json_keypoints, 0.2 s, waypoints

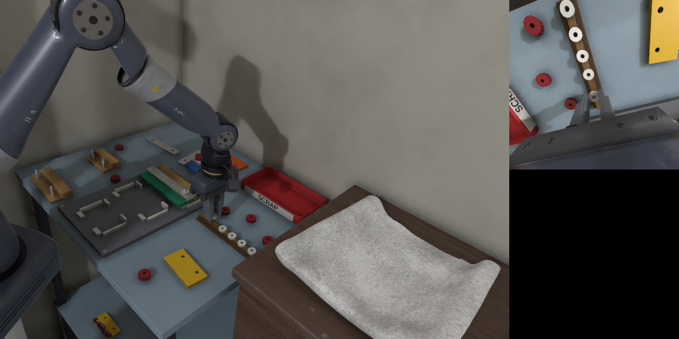R 356 -378 41, 0 0 -100, -84 55 0, 19. Camera -380 -543 652, 84 9 -53, 17 -98 10
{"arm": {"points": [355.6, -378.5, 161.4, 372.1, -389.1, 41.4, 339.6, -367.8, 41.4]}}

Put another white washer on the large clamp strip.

{"arm": {"points": [398.1, -315.8, 200.3, 406.5, -320.5, 80.2, 389.7, -309.7, 80.3]}}
